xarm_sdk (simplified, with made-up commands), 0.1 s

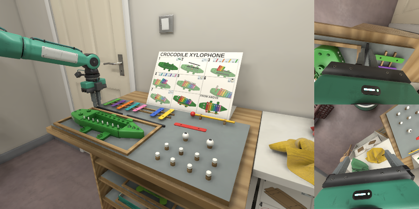R 577 -153 281, 0 0 -100, 10 100 0, 110. L 486 705 39, 0 0 -100, 97 26 0, 13. Base. Camera 197 -109 336, 60 72 -36, 76 -65 -4
right.set_servo_cartesian([577.0, -153.2, 281.3, -179.9, -0.1, 174.3])
right.set_gripper_position(850)
left.set_servo_cartesian([486.1, 705.0, 38.5, 180.0, -0.2, 104.9])
left.set_gripper_position(100)
base.move(0.0, 0.0, 0.0)

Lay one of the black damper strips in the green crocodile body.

right.set_servo_cartesian([576.8, -153.3, 281.4, -179.9, -0.1, 174.3])
left.set_servo_cartesian([486.0, 705.1, 33.9, 179.9, -0.2, 105.0])
base.move(-0.1, -0.1, 0.0)
